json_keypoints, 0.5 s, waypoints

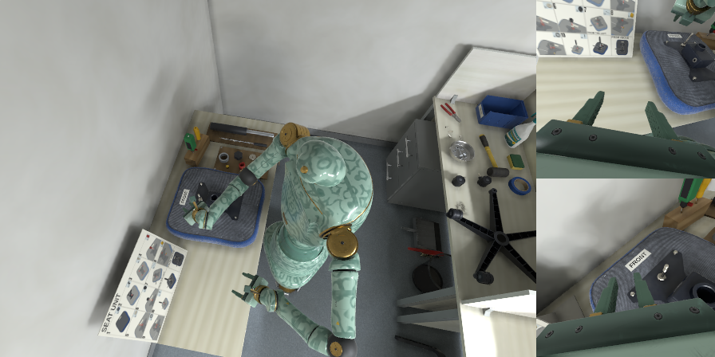R 567 -207 175, 38 -67 -63, -87 -49 0, 28. L 420 208 185, 52 -56 -64, -74 -67 -1, 72. Base. Camera 416 411 1517, -18 -43 -88, -95 30 4
{"right": {"points": [521.6, -125.7, 251.0, 588.3, -194.7, 175.0, 546.1, -218.5, 175.0]}, "left": {"points": [357.0, 275.7, 261.9, 386.0, 176.9, 185.0, 453.9, 238.9, 185.9]}, "base": [0.0, 0.0, 0.000]}

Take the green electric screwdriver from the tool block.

{"right": {"points": [520.6, -126.2, 266.0, 588.1, -195.2, 190.7, 545.9, -219.1, 190.4]}, "left": {"points": [356.4, 274.7, 262.3, 385.7, 176.3, 185.0, 453.2, 238.8, 185.7]}, "base": [0.2, -0.1, -0.001]}
